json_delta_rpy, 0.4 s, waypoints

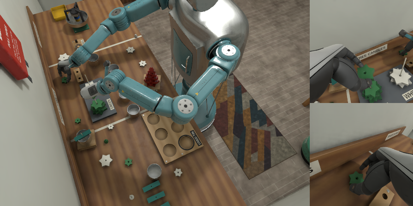R 770 -205 29, 41 20 -89, 43 -90 -1, 29, tips 15 16 124, 15 77 125, 6 43 74. L 656 65 174, 0 -45 -89, -100 0 0, 21, tips 15 -22 124, 16 -71 125, 6 -45 63. Base. Camera 617 660 1017, -21 -44 -87, -90 43 0

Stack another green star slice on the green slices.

{"right": {"position": {"x": 0.1, "y": -0.3, "z": -13.3}, "rotation": {"roll": -0.1, "pitch": -0.1, "yaw": 0.0}, "thumb": {"thumb_x": 0.1, "thumb_y": -0.7, "thumb_z": -0.3}, "index": {"index_x": 0.0, "index_y": -0.3, "index_z": 0.0}, "middle": {"middle_x": 0.6, "middle_y": 0.0, "middle_z": -0.4}}, "left": {"position": {"x": -0.9, "y": -1.8, "z": -18.2}, "rotation": {"roll": 0.0, "pitch": 0.0, "yaw": -0.5}, "grip": 0.07, "thumb": {"thumb_x": 0.8, "thumb_y": -9.6, "thumb_z": -1.7}, "index": {"index_x": 0.9, "index_y": 9.0, "index_z": -1.6}, "middle": {"middle_x": 0.0, "middle_y": 0.0, "middle_z": -0.1}}, "base": {"forward": 0.0, "left": -0.1, "turn_left": 0.0}}
